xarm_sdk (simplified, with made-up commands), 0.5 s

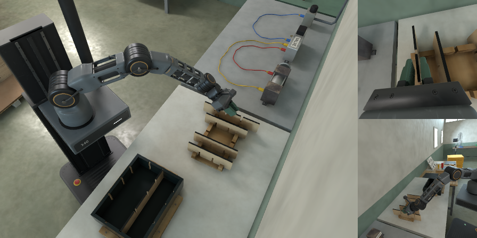R 503 547 942, 78 25 -57, 31 -95 1, 16. Base. Camera 886 -161 1933, -43 40 -81, 68 73 0
arm.set_servo_cartesian([503.2, 547.1, 942.2, 179.5, -55.0, 18.7])
arm.set_gripper_position(148)
base.move(0.0, 0.0, 0.0)

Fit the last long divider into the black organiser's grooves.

arm.set_servo_cartesian([502.8, 547.4, 946.0, 179.5, -55.0, 18.8])
arm.set_gripper_position(2)
base.move(0.1, 0.0, 0.0)
